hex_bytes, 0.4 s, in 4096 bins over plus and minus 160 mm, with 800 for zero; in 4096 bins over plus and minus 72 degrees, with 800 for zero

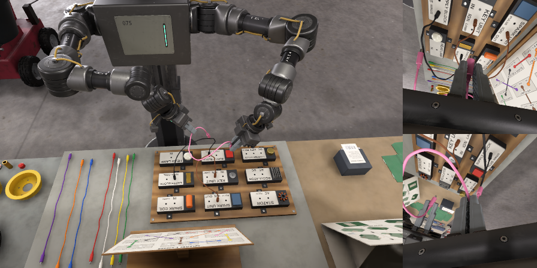R -34 729 589, 55 83 4, -58 35 73, 2. L 122 762 536, -47 88 -6, 17 2 -99, 11. Base. Camera 1032, 0 79 62, 100 0 0

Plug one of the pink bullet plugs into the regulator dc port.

4D558DBBE88D6D4AD8FFFCCB8B16D08977B393FFF5800800800
